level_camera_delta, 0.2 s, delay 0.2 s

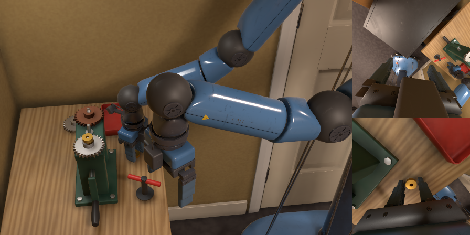R -119 1125 1029, 0 100 0, 49 0 87, 37. L -9 752 611, 0 100 0, -58 0 81, 94. Base. Camera 1142, 0 69 73, 100 -1 0

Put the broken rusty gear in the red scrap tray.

R500493500500500500503 L500500500 B500500500
